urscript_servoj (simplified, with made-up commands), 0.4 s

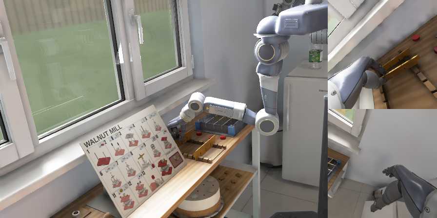R joints 74 84 -49 100 77 -96 18, 460 -374 422, 0 0 -100, 100 0 0, 96, tips 15 -12 123, 21 106 124, 4 106 125, -13 107 122, -28 104 102. L joints 10 8 22 96 10 -65 -20, 469 378 62, 5 1 -100, -97 -24 -5, 0, tips 15 -39 124, 24 -53 126, 7 -53 125, -10 -41 58, -21 -40 53. Torso joints 616. Base. Camera -590 1290 706, 74 -59 -33, -65 -75 -10
right: servoj([1.2995, 1.4723, -0.8627, 1.7512, 1.3458, -1.6784, 0.3207])
right: rq_move(0)
right: set_thumb([0.015, -0.012, 0.123])
right: set_index([0.021, 0.106, 0.124])
right: set_middle([0.004, 0.106, 0.125])
right: set_ring([-0.013, 0.107, 0.122])
right: set_little([-0.028, 0.104, 0.102])
left: servoj([0.1818, 0.1321, 0.3825, 1.6766, 0.1785, -1.1384, -0.3525])
left: rq_move(255)
left: set_thumb([0.015, -0.039, 0.124])
left: set_index([0.024, -0.053, 0.126])
left: set_middle([0.007, -0.053, 0.125])
left: set_ring([-0.010, -0.041, 0.058])
left: set_little([-0.021, -0.040, 0.053])
set_torso([0.616])
set_base([0.000, 0.000, 0.0000])

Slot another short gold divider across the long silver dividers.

left: servoj([0.1709, 0.1724, 0.3592, 1.7781, 0.2061, -1.2925, -0.3860])
left: set_thumb([0.016, -0.049, 0.121])
left: set_index([0.022, -0.047, 0.124])
left: set_middle([0.006, -0.048, 0.123])
left: set_ring([-0.010, -0.042, 0.056])
set_base([0.000, 0.000, 0.0001])
